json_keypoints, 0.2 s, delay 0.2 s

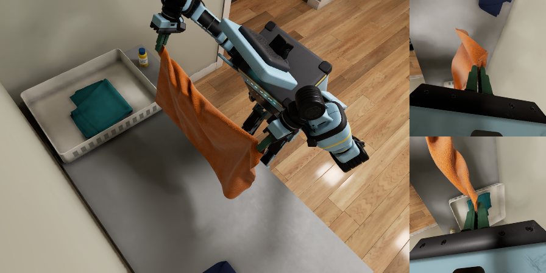R 504 -272 542, 43 1 -90, 90 0 43, 4. L 505 262 540, 42 -17 -89, 91 0 42, 5. Base. Camera 996 491 1367, -38 -37 -84, -76 64 6
{"right": {"points": [453.3, -272.9, 650.7, 493.7, -272.1, 537.1, 515.1, -272.0, 547.1]}, "left": {"points": [455.5, 283.4, 647.4, 516.7, 262.5, 545.5, 494.3, 262.4, 535.1]}, "base": [0.0, 0.0, 0.000]}

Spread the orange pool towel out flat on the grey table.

{"right": {"points": [452.5, -271.6, 651.1, 492.2, -271.0, 537.2, 515.3, -270.9, 548.1]}, "left": {"points": [454.6, 284.7, 647.5, 513.9, 263.6, 544.8, 495.8, 263.5, 536.3]}, "base": [-0.2, 0.6, 0.000]}
